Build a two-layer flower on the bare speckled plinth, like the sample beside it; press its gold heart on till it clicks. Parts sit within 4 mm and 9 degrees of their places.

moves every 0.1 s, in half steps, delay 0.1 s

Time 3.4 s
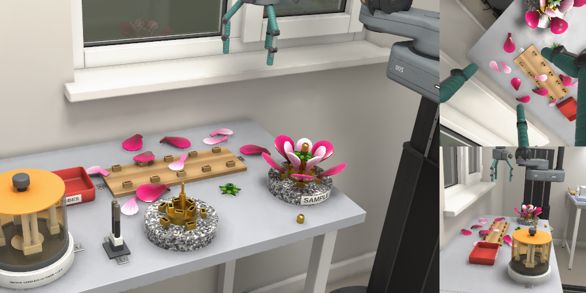C528 R533614591500600500546500411128e580506591

hold
R504496495
R508488488
R514488471
R523496455
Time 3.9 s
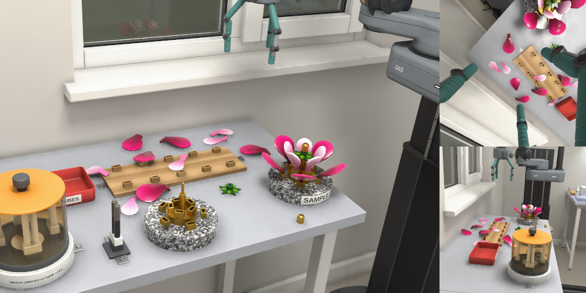C528 R535613588500600500545500411128e582505590

R525502447
R525504449502500501500
R518502466
R508502486
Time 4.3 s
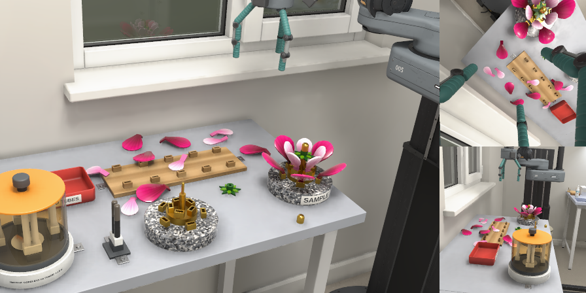C528 R540613578499600501546502411128e586503585

hold
hold
hold
B500497494
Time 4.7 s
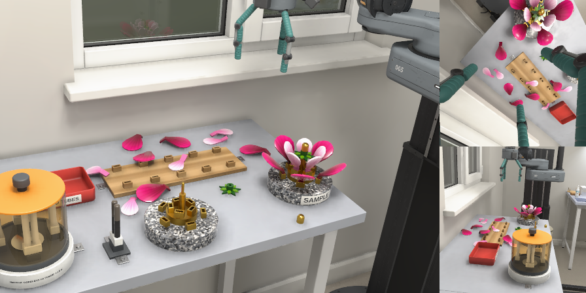C528 R540613578499600501546501411128e586503584

B500490479
B500481461
B500475448
B501474445
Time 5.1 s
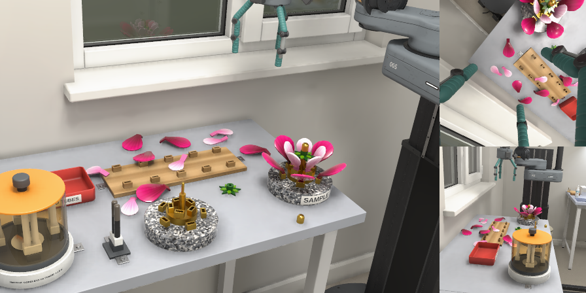C528 R537614600500600501534501406128e584503598

B503477451
B503484466
B501493484
hold
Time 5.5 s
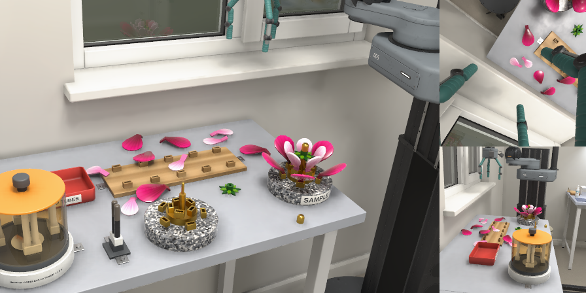C528 R535614615500600500526500403128e582503612

hold
hold
hold
hold
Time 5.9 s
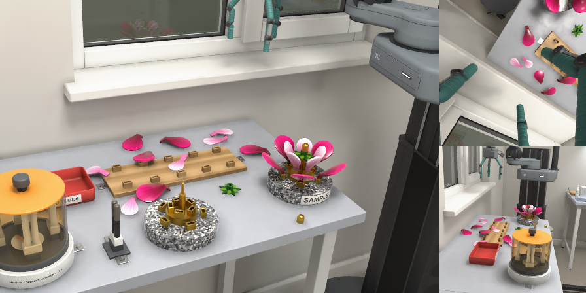C528 R536613614500600501526501404128e582503611

hold
hold
hold
hold
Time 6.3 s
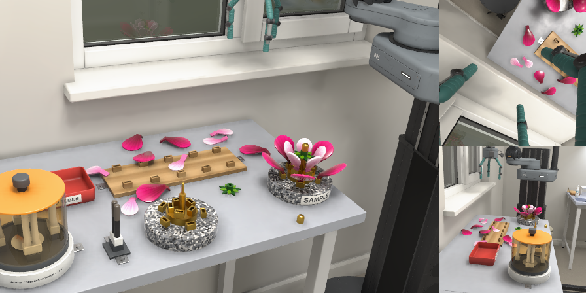C528 R536613614500600501526501404128e582503611

hold
R500510500e500510500
R500526500e500526500
R500542500e498540500
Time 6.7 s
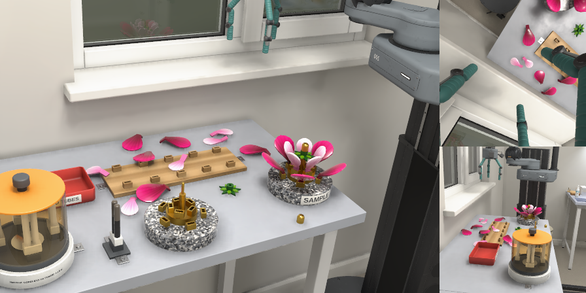C528 R536617614500600501526501404128e582506611

R500550500e496544500
R500548500e496542500
R500542500e500542500
R500530500e508540501
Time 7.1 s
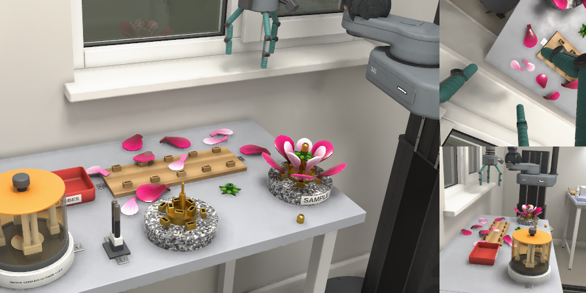C528 R536627614500600501526501403128e581515611

hold
hold
hold
hold
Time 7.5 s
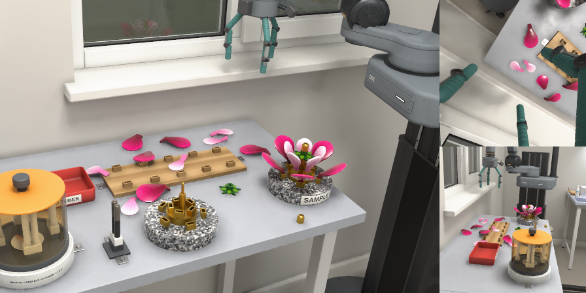C528 R536628614500600501526501404128e582518611

hold
R499504488500508498460
R498512476500516498460
R493544461502524498460
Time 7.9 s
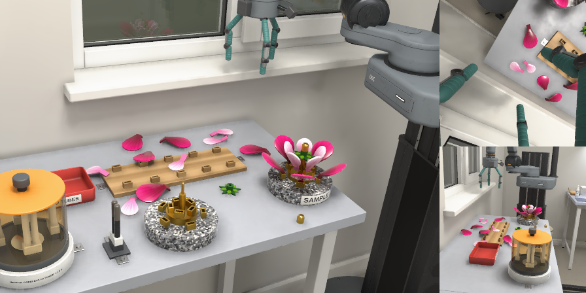C528 R535630611501600501518501402120e580518610

R493576455504530496460
R493594455504530496460
R493598459502530498500
R496600464502528498500
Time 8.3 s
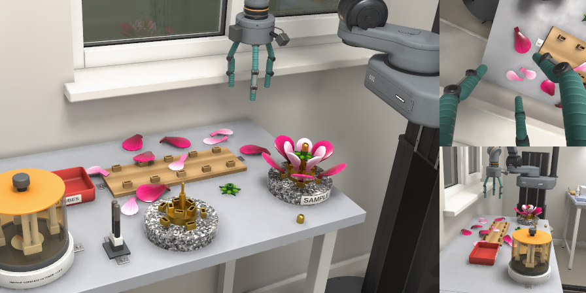C528 R534650602505600503496503400084e563525602

R498598466502524500500
R498590472502520500500
R499576480502514500500
R499556490
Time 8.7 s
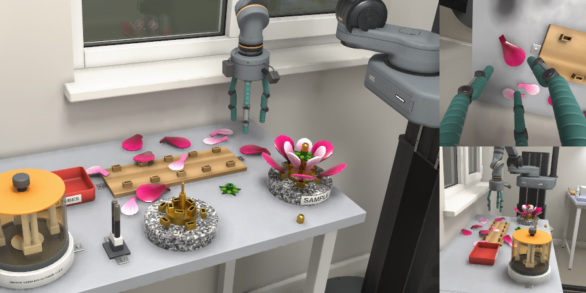C528 R534669596506600505483506402076e546537595

R500538494500502502500
R500518498
hold
hold
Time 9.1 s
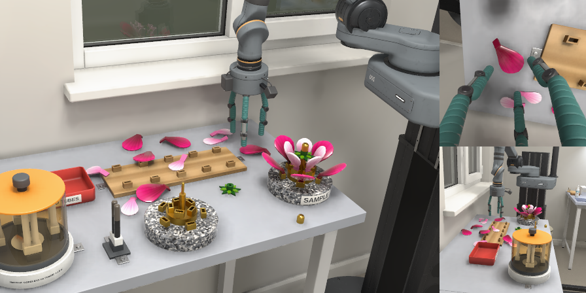C528 R533672596506600504482505402076e543541594

R500518504498500500500
R498534506496500500500
R498536504
R500530502
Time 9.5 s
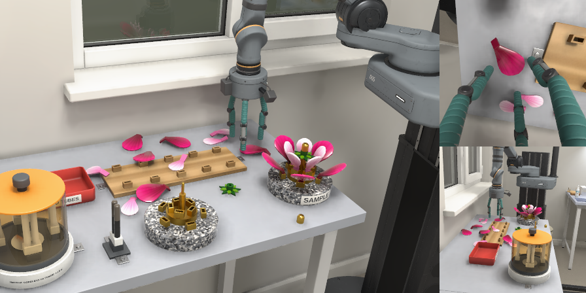C528 R533678597506600503482504402076e540546595

R502520500
R502510500
hold
R500502500
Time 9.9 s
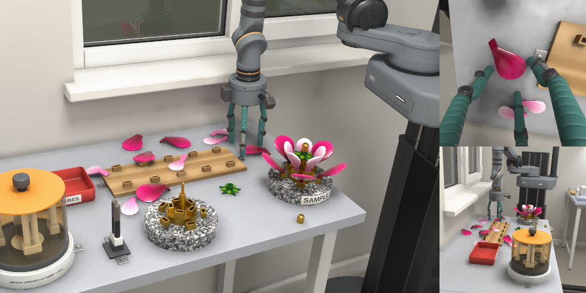C528 R534681597506600503482504402076e539549595

hold
R500500500500500500476
hold
hold
hold
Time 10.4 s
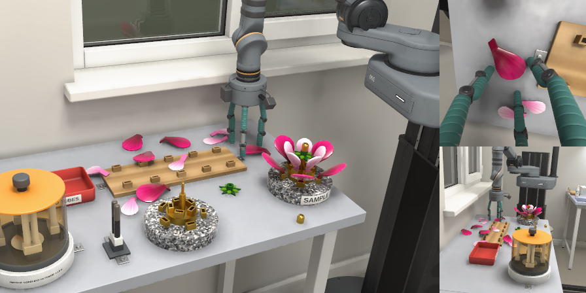C528 R534681596505600502482503402068e538549595

hold
hold
hold
hold
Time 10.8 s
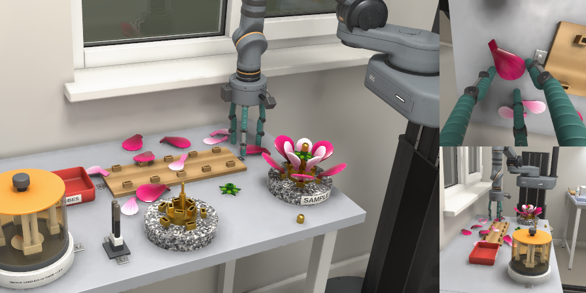C528 R534681597506600502482503402064e538549596

R498498500
R498492500
R498484500
R502480500
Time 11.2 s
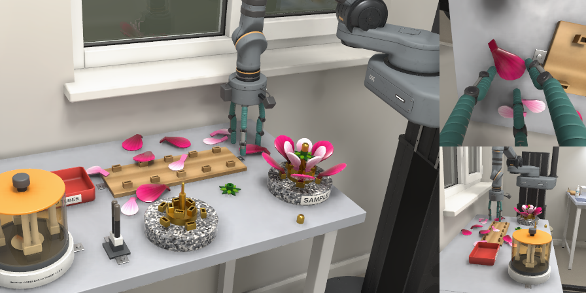C528 R533679597506600503482504402064e539547596

R500476500
R500476500
R500480500
hold
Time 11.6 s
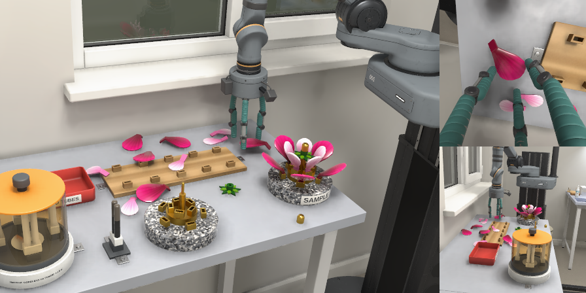C528 R534674597506600503482504402064e542543596

hold
hold
hold
R497478492500498500500
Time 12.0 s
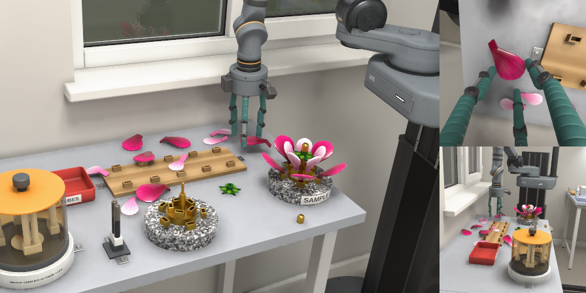C528 R533674597506600503482504402064e542543596

R493456480498494500500
R489444459494482498500
R486442443488472497500
R482448437486468497500
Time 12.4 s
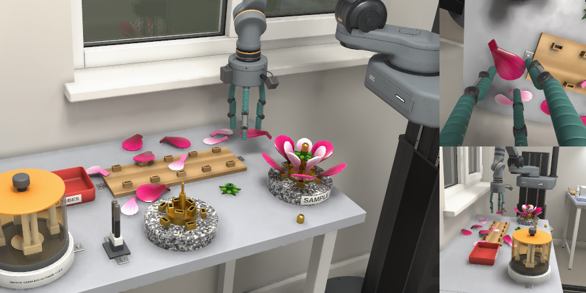C528 R531663589506600499494500400064e548535592

R484456435484466497500
R484464437484464497500
R484470439484466497500
R482472441484466499500
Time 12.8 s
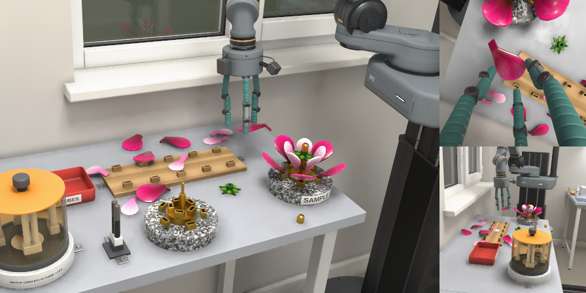C528 R528654575510599491520489403064e552532589

R482474441484466501500
R484476441484466501500
R484478441484466501500
R484480443484468503500
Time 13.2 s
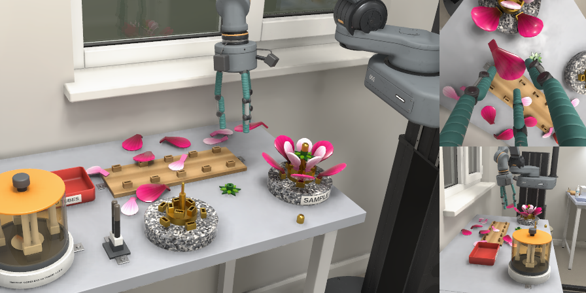C528 R523649561513597481547477415064e551532586

R484482443482466505500
R486484443482466505500
R484484443484468505500
R484486443484468505500
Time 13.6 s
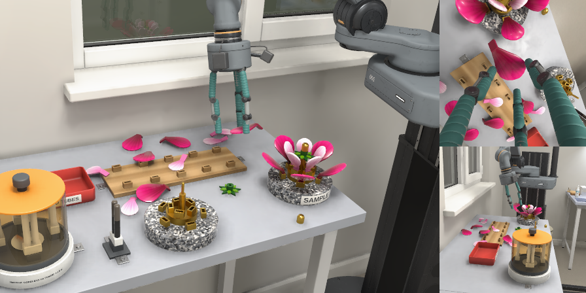C528 R520645550515595474565470430064e550534582

R486488443482468507500
R486490443481468509500
R484490445481470509500
R484490443481470509500
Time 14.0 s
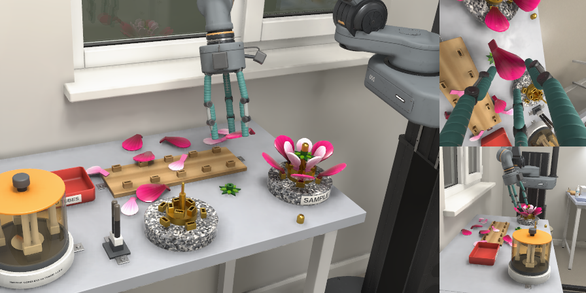C528 R517643538517592466581467452064e547538578

R484492443481470509500
R484492443481470511500
R484494443481470511500
R484496443481470511500
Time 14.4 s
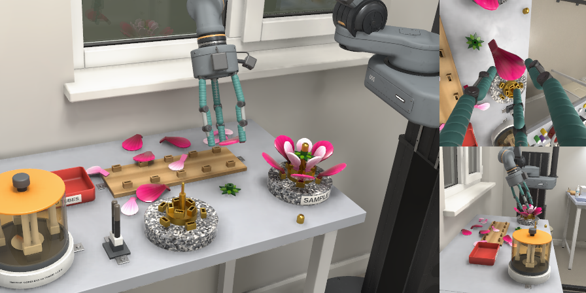C528 R514641525520588458592468477064e544542574

R484498443479470513500
R484498441479472513500
R484500441481472513500
R484502443481472515500
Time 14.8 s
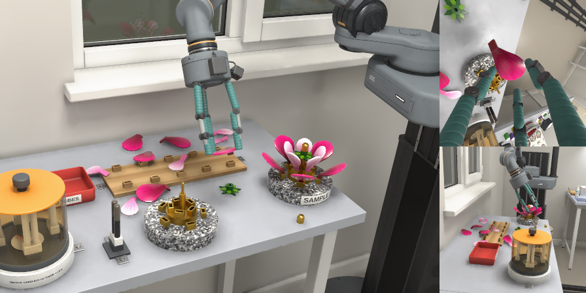C528 R510641512523584450597475502064e540549569

R484504443479474517500
R484506443479474517500
R484508441479474517500
R484512441479474517500
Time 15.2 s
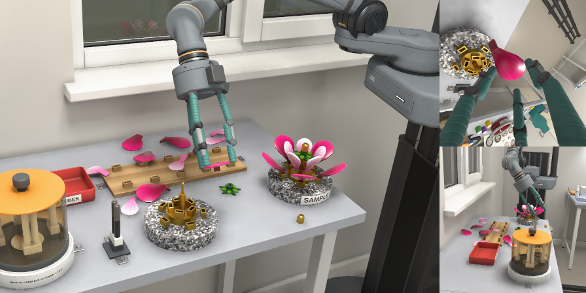C528 R506642498525578442595491528064e536558564

R482518441481476517500
R482524437479476517500
R482532437479478519500
R485540451485484515500
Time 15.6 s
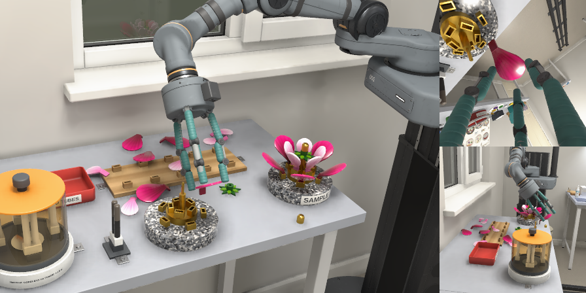C528 R503648485527572436589508546064e532571557

R488544465491492509500
R493538482496498504500
R496528494
R498514502
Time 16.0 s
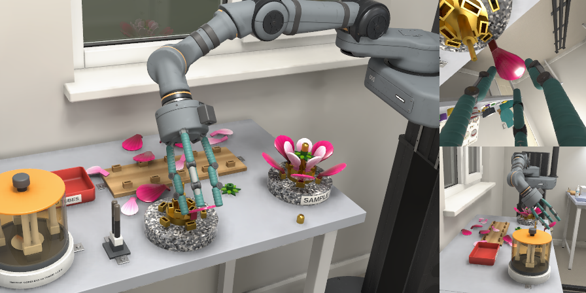C528 R501656481527571435587511547064e531581554

hold
hold
hold
R498504500500498500500
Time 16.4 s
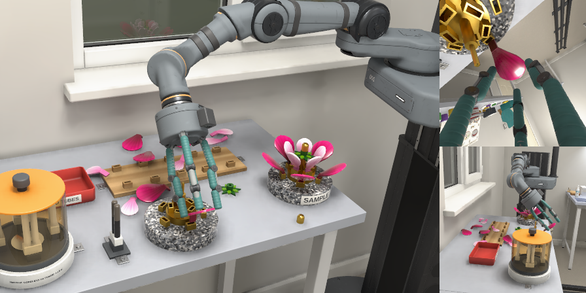C528 R501656482526571435587511547064e531581554

R496504502
R496504500
hold
hold
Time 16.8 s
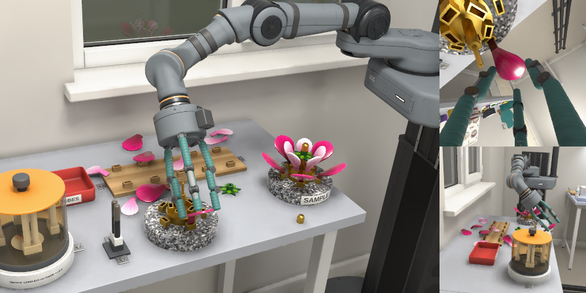C528 R501657481527571435587511548064e530583553

hold
R498500502500500498500
hold
R498502502
R500504500
